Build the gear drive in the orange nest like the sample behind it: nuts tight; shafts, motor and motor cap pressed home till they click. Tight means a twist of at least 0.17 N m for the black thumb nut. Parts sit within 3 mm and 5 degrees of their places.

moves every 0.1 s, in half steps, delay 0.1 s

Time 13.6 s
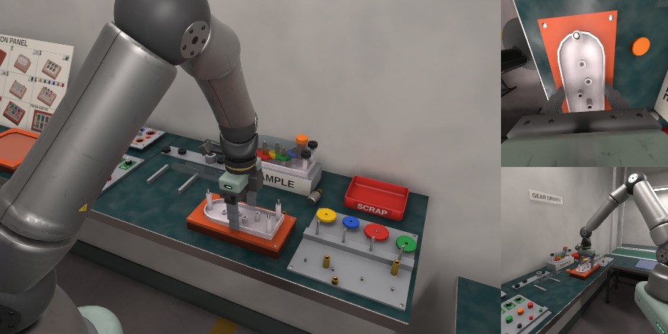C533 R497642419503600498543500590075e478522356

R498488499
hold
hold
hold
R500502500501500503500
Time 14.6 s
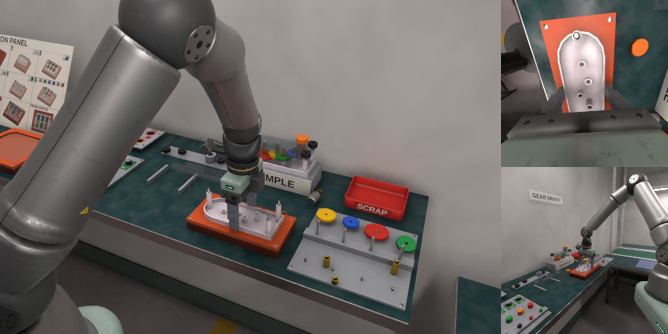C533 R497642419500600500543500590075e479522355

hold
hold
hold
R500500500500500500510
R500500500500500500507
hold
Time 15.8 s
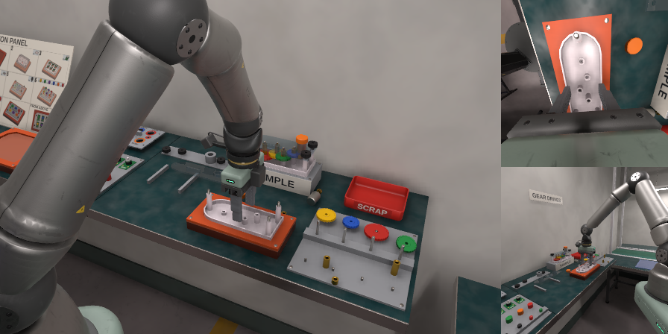C533 R499634419501600500545499589042e476519352

R576436481500510500500
R598460477499510502500e526512472
R607480474499510502500e542526478
R609500475500510500500e547532488
R605520474500510500500e551538496
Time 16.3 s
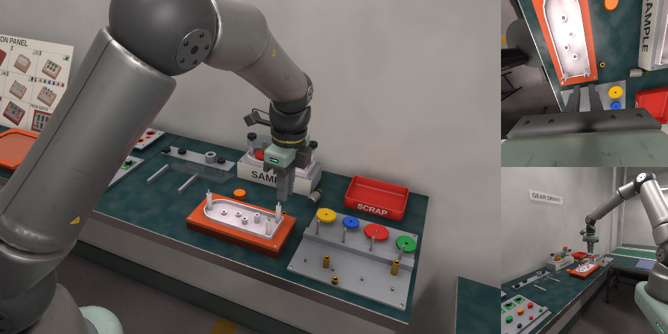C533 R525624413500600500553500585016e483523345

R584538480500508500500e548540501
R548548489501506498500e535534505
R519540496499504497500
R506520499
hold
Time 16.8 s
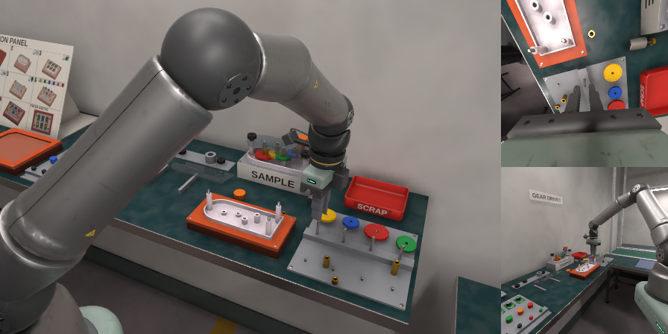C533 R538633410500600500558500582016e491530346

hold
hold
R500514500
R500530500
R499532502
R500526500
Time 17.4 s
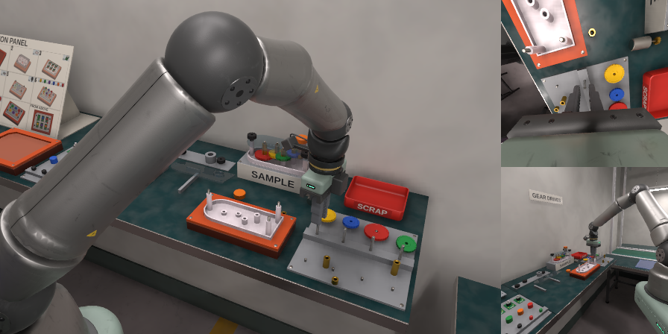C533 R538637410500600500558500582016e493532347

R500518500
R502512501
R500506500
hold
hold
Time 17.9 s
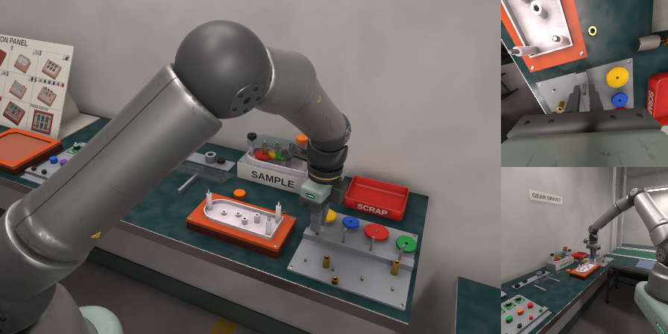C533 R538641410501600500558500582016e494533348

R500500500500502500484
hold
hold
hold
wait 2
R500480500
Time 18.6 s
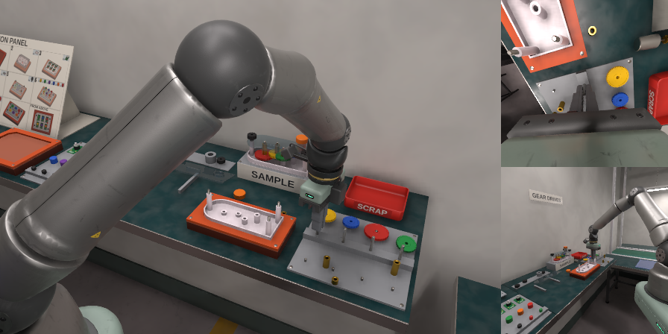C533 R538641410501600500558500581005e494533348

R497456501
R486424503
R468402507
R435408517
R402434523e437450493
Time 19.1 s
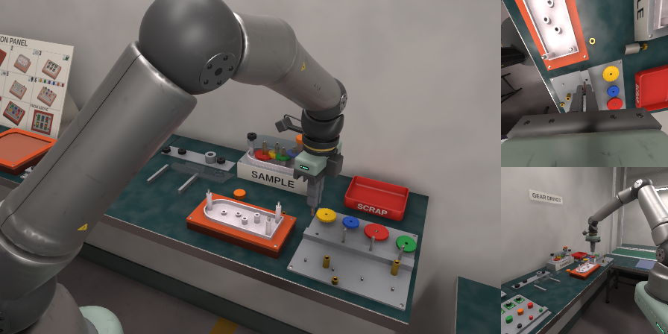C533 R530621412501600500558499581005e482522345

R384474528
R385508526
R418538521
R456554511
R483540503
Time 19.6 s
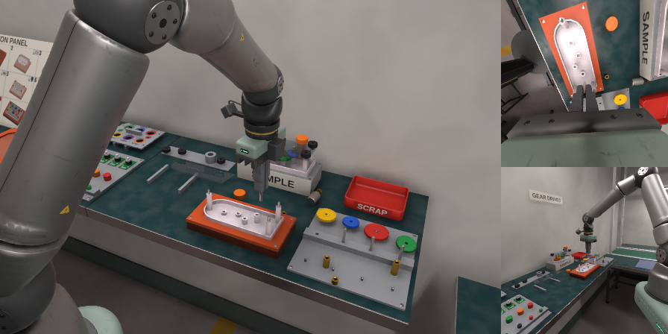C533 R505624418501600500558500581005e473517349

hold
R500500500
hold
hold
hold
hold
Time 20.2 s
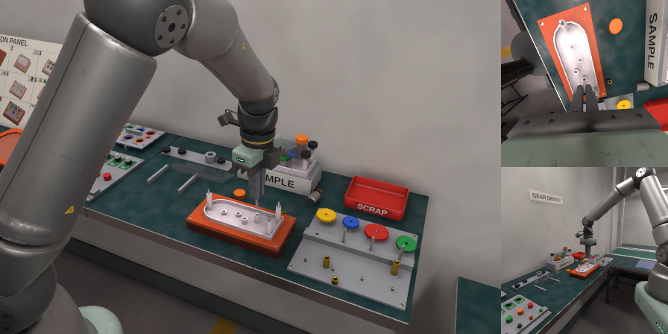C533 R505626418501600500558500581005e474517349

R503500499
hold
hold
hold
R498516499
R498528499
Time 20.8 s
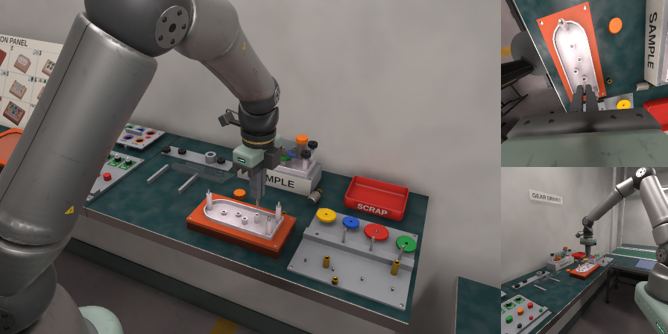C533 R505627418501600500558500581005e474518349

R500526500
R500520500
R500524500
R500532500
R500528500
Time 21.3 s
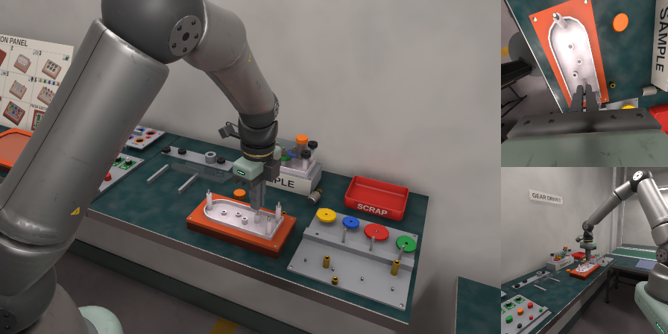C533 R505635418500600500558500581005e478520352

R498518499
hold
hold
R500506500
R500500500501500503510
hold
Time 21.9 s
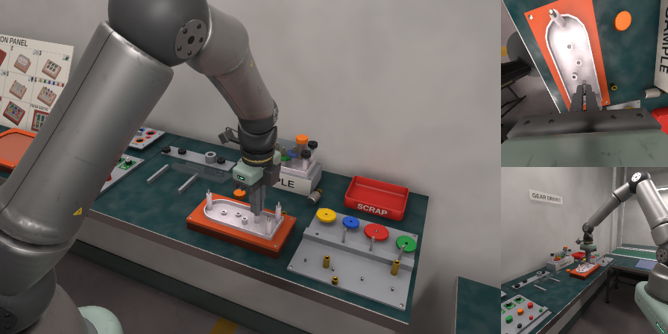C533 R505636418500600500558500581005e478521352

R500500500500500500500
hold
R500496500
R501486498
R500474500
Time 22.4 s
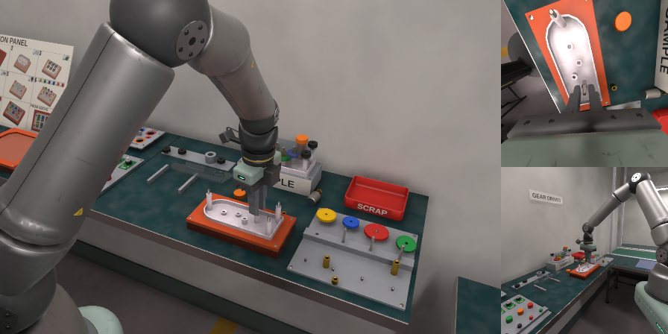C533 R505635418500600500558500581015e478520352

R500460500e487488484
R508456498e489488480
R549472485500502500500
R594492472500504500500
R620502463500506500500
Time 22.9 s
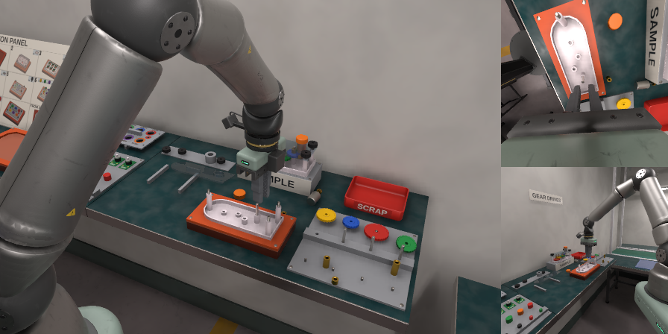C533 R512627415500600500559500581015e479520347

R622502462500506500500
R624506464500506500500
R620512463500506500500e558548486
R592526471500506500500e550546491
R558536482e534538499
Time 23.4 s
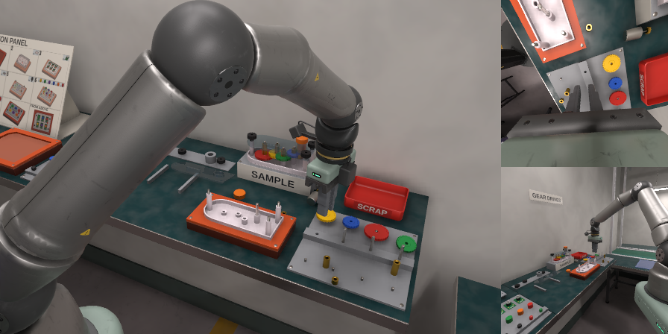C533 R546629405499600500564500577015e494532343

R526526494499502497500e516520501
hold
hold
hold
R499516502
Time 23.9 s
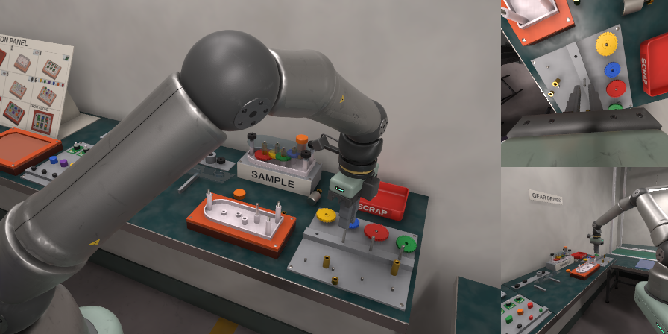C533 R551633403500600500565500576015e496535344

R499530502
R501532503
R500526500
R500520500
R500512500
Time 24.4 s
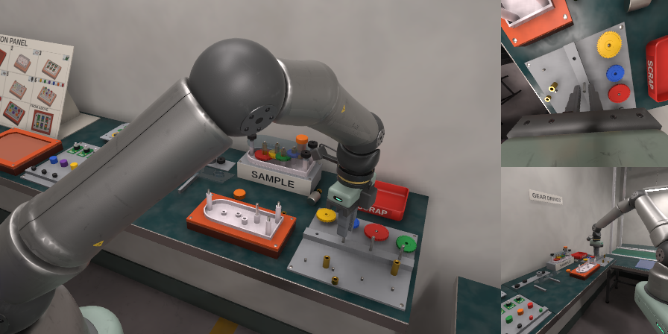C533 R551640404500600500565500576015e498537345

R500506500
hold
hold
R500500500500500500485
hold
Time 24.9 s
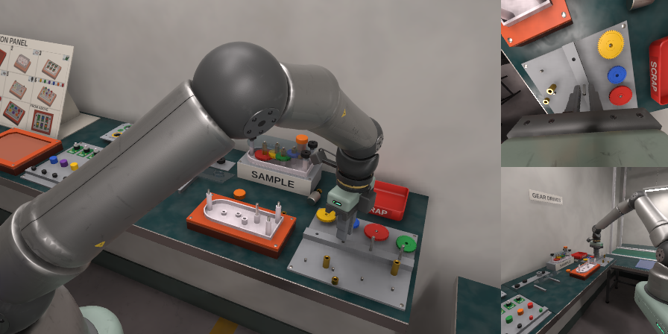C533 R551641404500600500565500576015e498538345

hold
hold
hold
hold
R500480500
R497458501
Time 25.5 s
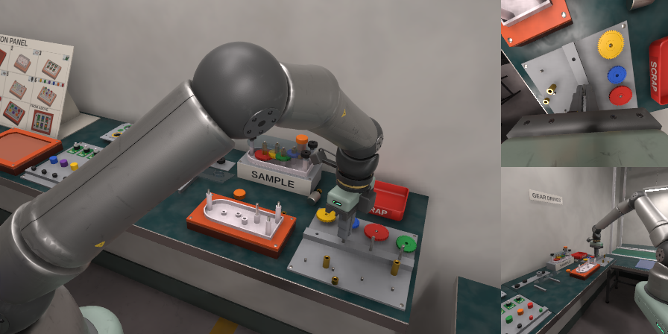C533 R551641404500600500565500576005e498537345

R486432503
R467418509
R437426515
R412444520
R398464525e443452498
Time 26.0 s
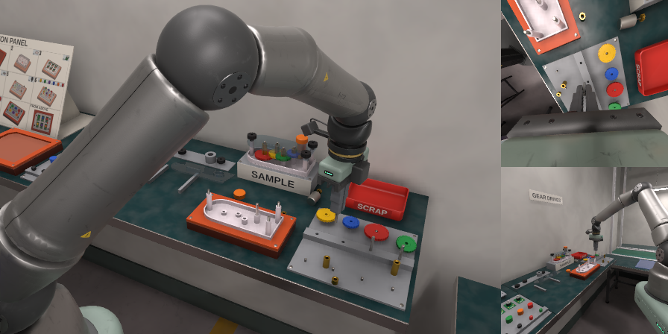C533 R540622406501600500565499576005e485524343

R393478526
R393490526
R392500528
R395516526
R402530523
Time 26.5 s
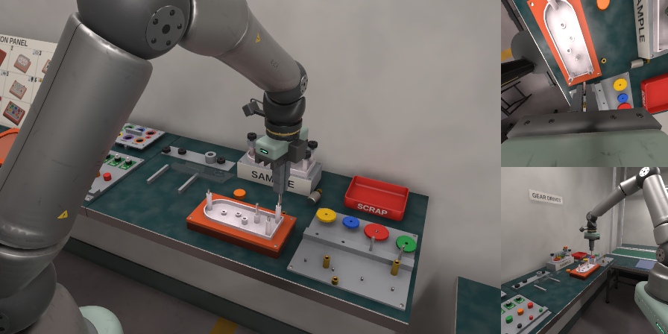C533 R511619414501600500565500576005e471514346

R434542515
R466546508
R488530504
hold
hold
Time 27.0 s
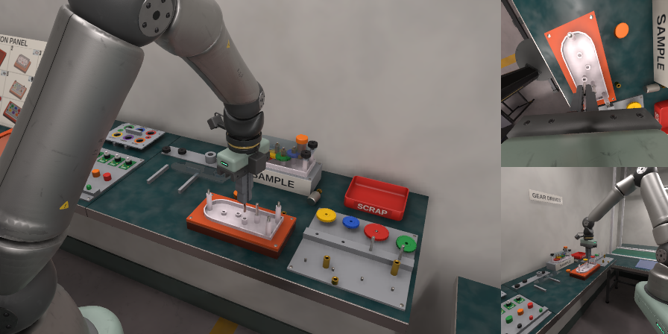C533 R498628417500600500565500576005e470515350

hold
hold
R500514500e513508499
R500528500
R500526500
R498518499
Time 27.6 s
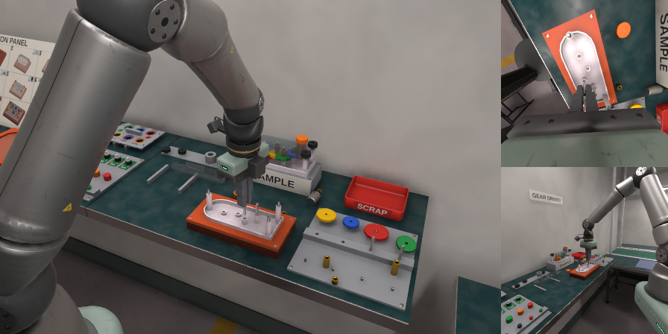C533 R498632417500600500565500576005e473517351

R498518499
R500522500
R500520500
R501514498
R500512500
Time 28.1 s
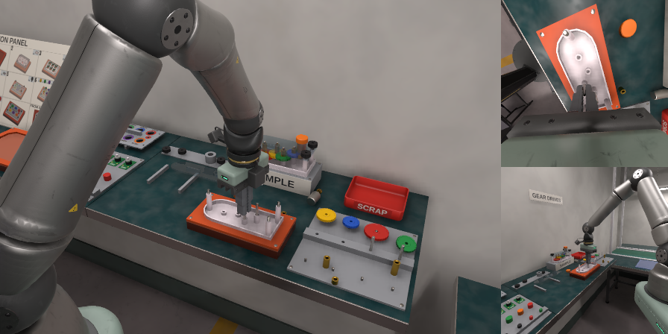C533 R498636417501600500565500576005e475518352

hold
hold
R500506500
R500502500500500500510
R500500500
hold
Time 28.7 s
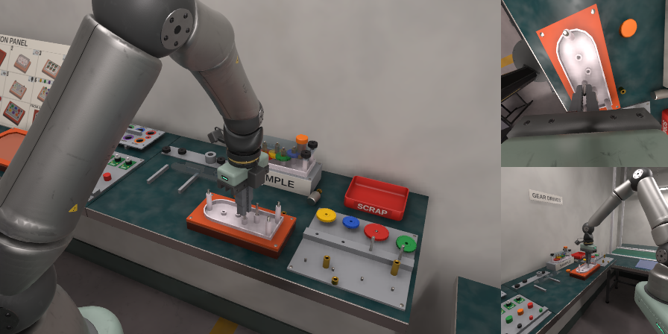C533 R498636417500600500565500576015e474518352

hold
R500496500
R500476500
R507456497
R540454488500502500500
R578464478502504501500
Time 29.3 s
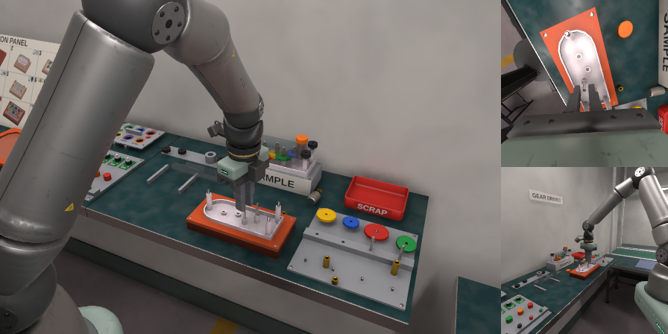C533 R499630416501600500565500576015e472516349

R602480471502504501500
R612494467500504500500
R616500468500504500500e554534481
R617500466500504500500e557538481
R616500465500504500500
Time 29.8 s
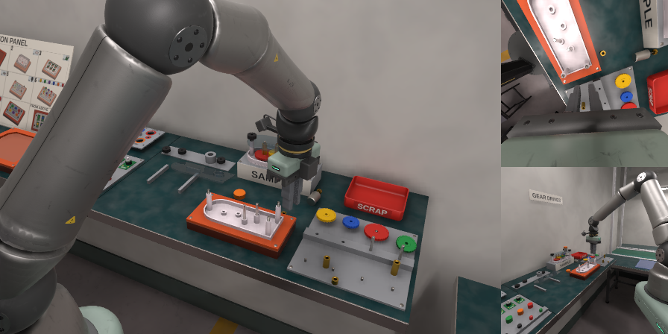C533 R529626408500600501568500574015e484523343

R615502467500504500500
R615510467501504498500
R609518468501504498500
R581530478500504500500
R549538488
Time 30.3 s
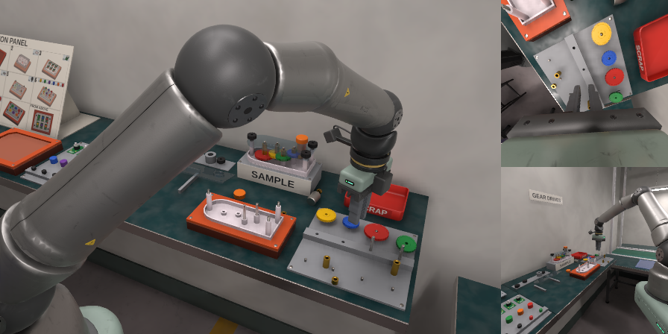C533 R560628398499600501571500571015e498537342

R521526495
hold
hold
hold
hold
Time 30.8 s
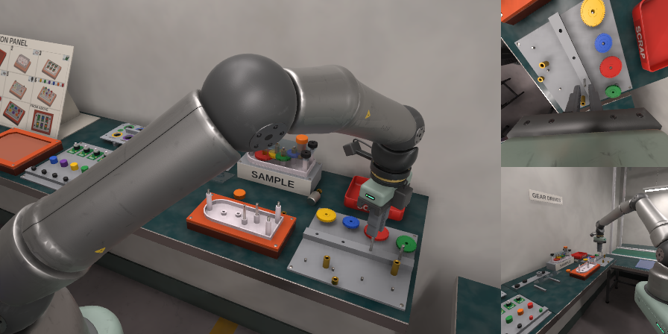C533 R564633397500600501571500570015e500540342

hold
R502516501
R502530501
R500532500
R498526499
R500518500
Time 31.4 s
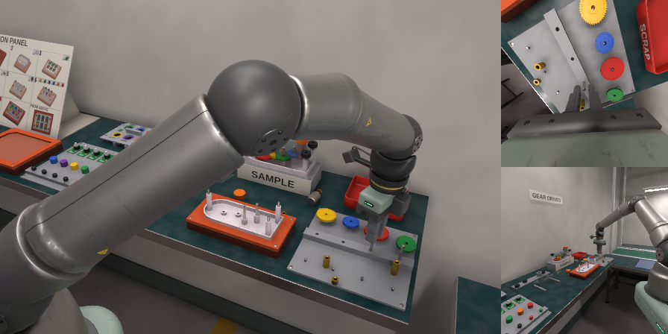C533 R564639397499600501571500571015e502542343

R502512501
R500506500
hold
hold
R500500500501500498485
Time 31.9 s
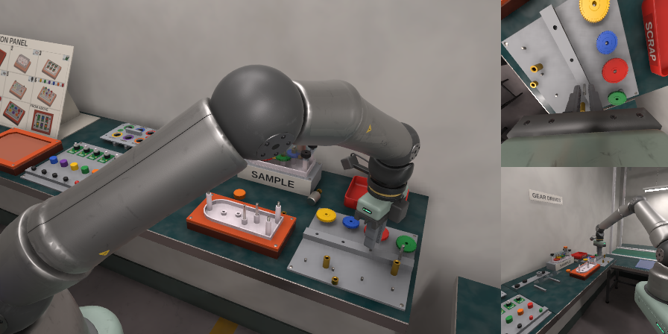C533 R564641397500600501571500570015e503543343

hold
hold
hold
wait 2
R500482500e499496494
R497458501e491486492
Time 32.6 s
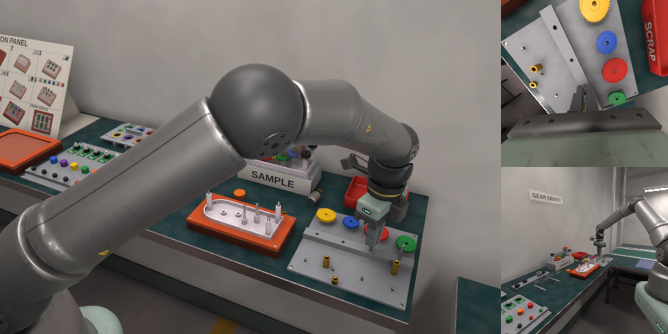C533 R564641397500600501571499571005e502542342

R484426506e475466495
R464408514e461448497
R433414524499500502500e450438499
R407434533e440438503
R391456539e438442506
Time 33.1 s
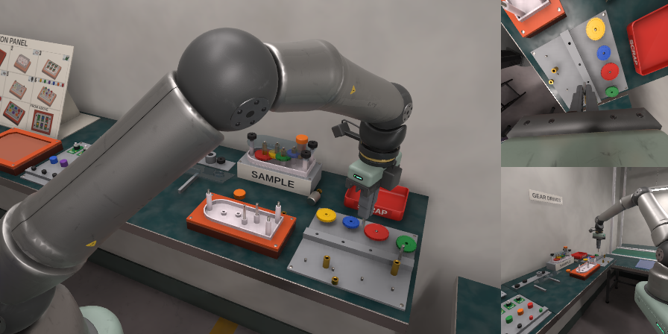C533 R553620401500600501571499570005e490528342

R384472542e440450510
R383486544499502502500e443458512
R382494545e445464516
R381502543e449468518
R384512542e455476520
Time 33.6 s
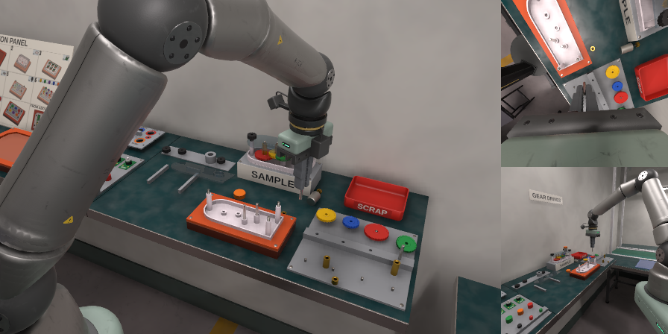C533 R520615414500600501572499570005e474516345

R387530542500500500500e469486525
R399546538e484498530
R430560525
R464562514
R487538505500500500500
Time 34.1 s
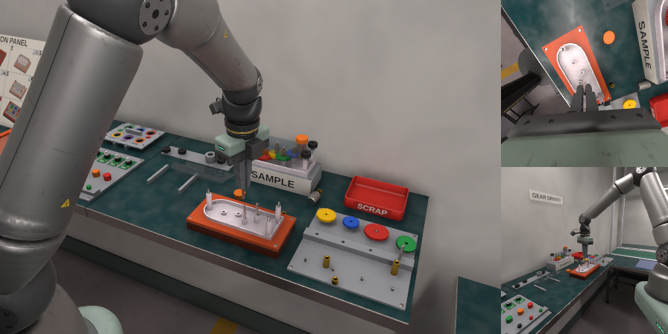C533 R495626423500600500572500570005e471516353

hold
hold
hold
hold
R500500500
R500508500
